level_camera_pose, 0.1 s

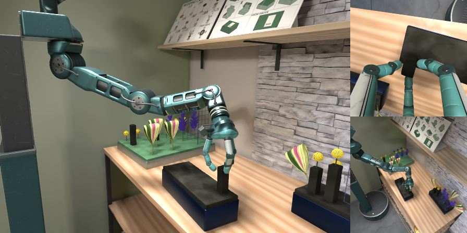R 156 316 715, 4 98 -21, -20 21 96, 36, tips 0 -26 153, 25 15 153, -21 12 152. Base. Camera 489, 0 21 98, 100 -1 0
R539579429504598479480521596036t500500500i500500500m500500500 B500500500

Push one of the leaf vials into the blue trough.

R539572429504598479481521596052t500492500i506503499m492504500
